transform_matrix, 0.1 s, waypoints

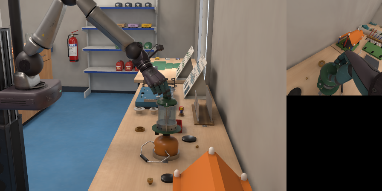R 661 -26 277, 41 18 -89, 41 -91 0, 19, tips 16 21 125, 16 65 126, 7 45 63, -11 43 56, -22 42 51. Base. Camera 679 -1325 632, -9 96 -27, 100 9 0
matrix: 0.812 0.413 0.411 0.661 0.370 -0.911 0.185 -0.026 0.451 0.002 -0.893 0.277; gripper: 0.019; thumb: 0.016 0.021 0.125; index: 0.016 0.065 0.126; middle: 0.007 0.045 0.063; ring: -0.011 0.043 0.056; little: -0.022 0.042 0.051
base: 0.000 0.000 0.000

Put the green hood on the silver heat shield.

matrix: 0.812 0.413 0.412 0.661 0.369 -0.911 0.185 -0.027 0.451 0.002 -0.892 0.276; gripper: 0.005; thumb: 0.016 0.024 0.124; index: 0.016 0.062 0.126; little: -0.021 0.042 0.051
